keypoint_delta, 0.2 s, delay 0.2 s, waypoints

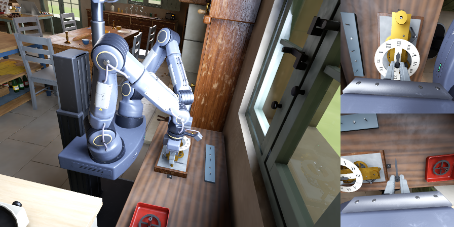R 77 599 658, 0 100 0, -17 0 -98, 14. L 111 626 855, 0 100 0, -98 0 18, 14. Base. Camera 750, 6 50 87, 99 -12 0

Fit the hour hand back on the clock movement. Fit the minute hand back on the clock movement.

R500500500498500487502500514 L500513500485500503515500497 B500500500
